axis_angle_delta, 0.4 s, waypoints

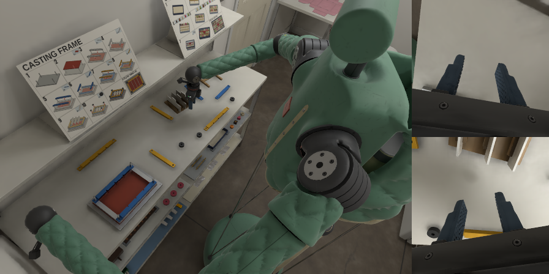R 513 -506 900, -5 2 -100, -15 -99 -1, 42. L 843 358 936, 0 0 -100, 96 -28 0, 46. Base. Camera 389 625 2027, 1 -63 -78, -98 -15 12

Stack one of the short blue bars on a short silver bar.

right position: -1.4 -13.1 -2.9; rotation: -0.08 -0.05 -1.00 21.2; gripper: 4.5
left position: 0.0 0.0 0.0; rotation: -0.96 0.29 -0.04 0.1; gripper: 4.5
